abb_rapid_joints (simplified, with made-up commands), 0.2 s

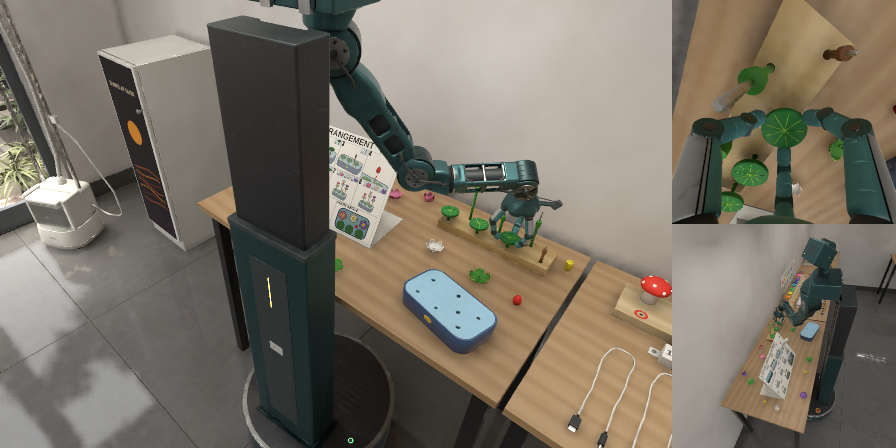R joints 56 29 66 33 -71 123, 408 -385 70, 0 0 -100, -100 5 0, 50, tips 0 -33 152, 29 17 152, -29 17 152. Torso joints 759. Base. Camera -672 -555 845, 64 47 -61, 60 -80 1
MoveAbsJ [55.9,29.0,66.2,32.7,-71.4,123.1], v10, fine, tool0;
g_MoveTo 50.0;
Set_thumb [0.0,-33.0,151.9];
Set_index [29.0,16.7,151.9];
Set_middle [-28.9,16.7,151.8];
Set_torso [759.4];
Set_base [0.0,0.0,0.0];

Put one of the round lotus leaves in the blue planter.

g_MoveTo 33.8;
Set_thumb [0.0,-21.4,148.0];
Set_index [14.3,7.9,146.1];
Set_middle [-14.3,7.9,146.1];
